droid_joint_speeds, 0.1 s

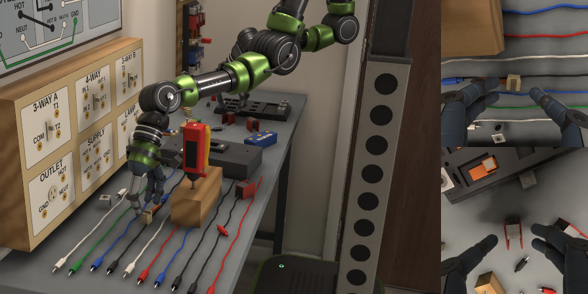R joints -40 -14 105 -33 -71 -118, 364 -53 910, -3 0 -100, -96 29 3, 46, tips 0 -32 145, 12 31 147, -12 31 146. L joints 53 17 68 -22 -52 -142, 385 672 902, 0 -2 -100, 14 99 -2, 41, tips 0 29 146, 12 -28 146, -12 -28 147. Torso joints 799. Base. Camera -35 1703 1492, 22 -90 -38, -97 -25 4

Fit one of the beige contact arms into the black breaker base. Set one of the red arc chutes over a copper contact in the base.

[0.03, 0.01, -0.16, -0.02, 0.15, 0.06, 0.67, 0.000, 0.038, 0.001, 0.000, -0.041, 0.001, 0.000, -0.041, 0.001, -0.02, 0.02, -0.18, -0.06, 0.14, 0.09, 0.72, 0.000, -0.049, 0.001, 0.000, 0.041, 0.001, 0.000, 0.038, 0.000, -0.001, 0.000, 0.000, 0.00]
